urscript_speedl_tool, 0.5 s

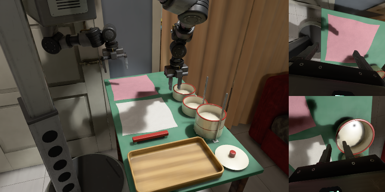R 152 552 933, -1 100 0, 97 1 25, 36. L -167 504 1068, 7 100 5, 98 -8 20, 110. Base. Camera 625, -1 54 84, 100 1 0

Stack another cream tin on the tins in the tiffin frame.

speedl(in_tool([-0.001, 0.001, 0.070, -0.01, 0.00, 0.00]), a=5) # right
rq_move(255) # right
speedl(in_tool([0.000, 0.000, 0.000, 0.00, 0.00, 0.00]), a=5) # left
rq_move(0) # left
set_base([0.000, 0.000, 0.000])
